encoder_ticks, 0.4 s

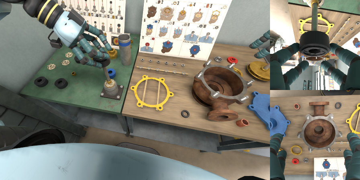R joints 137 61 -103 99 -62 114 132, 402 -299 1120, 0 0 -100, 0 100 0, 112, tips 19 -66 131, 19 66 131, -19 66 131, -19 -66 131. L joints 103 81 -77 125 128 -75 -122, 376 173 1053, 11 -63 -76, 98 18 0, 49, tips 19 31 131, 19 -33 131, -19 -20 129, -19 20 129. Torso joints 604. Base. Camera 120 14 1290, 52 11 -85, 21 -98 0
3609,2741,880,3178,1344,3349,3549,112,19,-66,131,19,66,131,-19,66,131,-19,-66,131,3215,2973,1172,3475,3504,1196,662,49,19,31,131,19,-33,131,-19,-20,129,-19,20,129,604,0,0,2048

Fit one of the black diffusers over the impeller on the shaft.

3609,2741,880,3178,1343,3349,3549,112,19,-66,131,19,66,131,-19,66,131,-19,-66,131,3149,3009,1134,3522,3453,1267,619,34,19,23,130,19,-21,129,-19,-20,129,-19,20,129,604,0,0,2048
